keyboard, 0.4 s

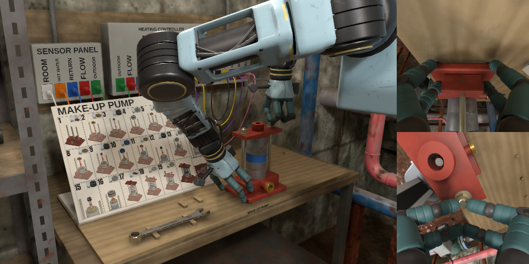R 225 264 964, 0 100 0, -12 0 99, 7, tips 19 -11 109, 19 12 109, -19 6 107, -19 -6 107. L 104 421 890, 44 84 32, -59 0 81, 73, tips 19 45 131, 19 -45 131, -19 -37 132, -19 37 133. Base. Camera 464, 0 28 96, 100 0 0

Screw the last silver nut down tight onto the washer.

R> a8 s14 e51 l1 x7 thumb 0 1 0 index 0 -1 -1 middle 0 -1 0 ring 0 1 0
